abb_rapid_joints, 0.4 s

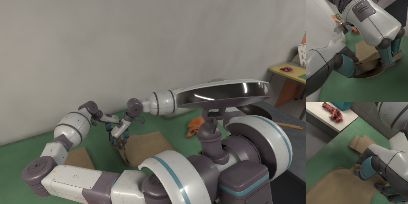R joints 107 28 -88 102 89 -57 -17, 643 110 116, 1 -7 -100, 3 100 -7, 0, tips 20 51 151, 29 71 154, 5 72 153. L joints 97 42 -73 85 110 -67 -57, 759 106 116, -2 -8 -100, 3 100 -8, 0, tips 23 -53 151, 31 -73 154, 5 -68 153. Torso joints 439. Base. Camera -189 421 962, 72 -45 -53, -52 -86 3
T_ROB_R: MoveAbsJ [106.8,28.0,-88.4,102.0,89.3,-56.9,-17.4], vmax, fine, tool0;
T_ROB_R: g_MoveTo 0.0;
T_ROB_R: Set_thumb [19.9,50.9,151.2];
T_ROB_R: Set_index [29.3,70.8,153.9];
T_ROB_R: Set_middle [5.3,71.5,153.1];
T_ROB_L: MoveAbsJ [97.3,41.6,-73.2,85.3,109.6,-67.2,-57.0], vmax, fine, tool0;
T_ROB_L: g_MoveTo 0.0;
T_ROB_L: Set_thumb [23.5,-53.1,150.9];
T_ROB_L: Set_index [31.4,-72.7,154.1];
T_ROB_L: Set_middle [5.5,-68.4,152.9];
Set_torso [438.6];
Set_base [0.0,0.0,0.0];

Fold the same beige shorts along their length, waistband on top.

T_ROB_R: MoveAbsJ [107.5,31.0,-86.8,104.1,91.0,-57.9,-18.5], vmax, fine, tool0;
T_ROB_R: Set_thumb [25.0,76.7,139.9];
T_ROB_R: Set_index [29.1,51.3,145.9];
T_ROB_R: Set_middle [6.0,63.2,149.3];
T_ROB_L: MoveAbsJ [99.0,39.9,-73.1,86.2,108.4,-67.7,-53.4], vmax, fine, tool0;
T_ROB_L: Set_thumb [25.0,-77.1,139.8];
T_ROB_L: Set_index [29.5,-53.2,145.9];
T_ROB_L: Set_middle [5.9,-61.2,149.2];
Set_base [0.0,-0.1,0.0];
